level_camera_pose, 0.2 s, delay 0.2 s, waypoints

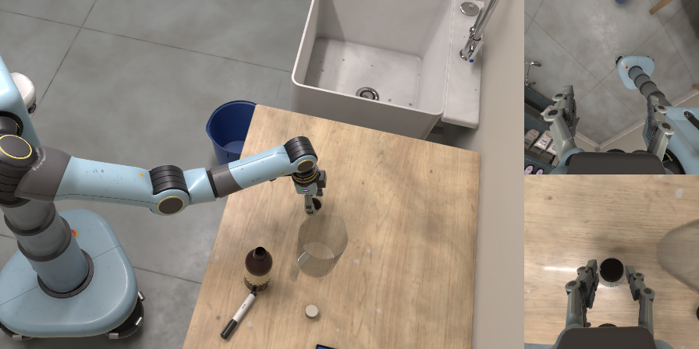R 211 1380 753, 26 97 -3, -14 1 -99, 46. L -543 1021 1228, 0 100 0, 53 0 -85, 104. Camera 2307, 5 85 52, 100 -5 0
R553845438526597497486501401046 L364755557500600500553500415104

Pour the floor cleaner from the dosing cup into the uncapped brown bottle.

R553845438526597497485500401041
